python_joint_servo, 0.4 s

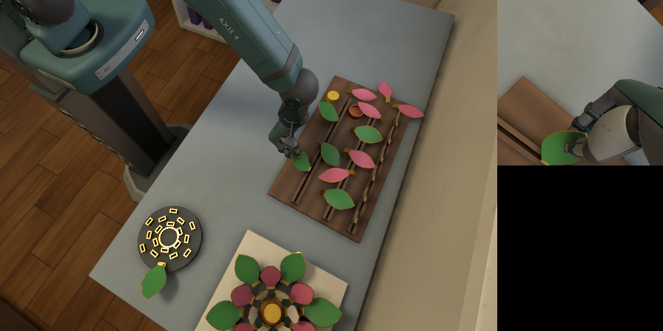R joints -6 54 83 43 -170, 657 37 90, 60 -5 -80, -80 7 -60, 0, tips 15 39 124, 22 53 126, 4 55 125. Torso joints 686. Base. Camera 701 -266 710, -21 32 -92, 89 46 -4
arm.servo_j([-0.096, 0.946, 1.443, 0.753, -2.960])
arm.gripper.move(0.000)
arm.move_thumb(0.015, 0.039, 0.124)
arm.move_index(0.022, 0.053, 0.126)
arm.move_middle(0.004, 0.055, 0.125)
torso.move(0.686)
base.move(0.000, 0.000, 0.000)

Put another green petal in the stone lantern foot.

arm.servo_j([-0.047, 0.835, 1.477, 0.830, -2.781])
arm.move_thumb(0.016, 0.047, 0.122)
arm.move_index(0.021, 0.048, 0.124)
arm.move_middle(0.004, 0.053, 0.124)
